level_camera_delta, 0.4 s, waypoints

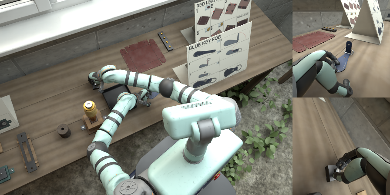R -176 1172 630, 0 100 0, -85 0 53, 15, tips 13 26 104, 20 53 105, 5 54 105. L 136 1195 557, 66 74 -13, -14 -5 -99, 29, tips 13 -11 91, 13 -68 91, 5 -37 62. Base. Camera 1199, 8 90 43, 100 -9 0

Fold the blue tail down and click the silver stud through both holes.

R500502501500500500485t500506500i500491500m500493500 L500504500499500500501t500500500i498497502m500500501 B500500500
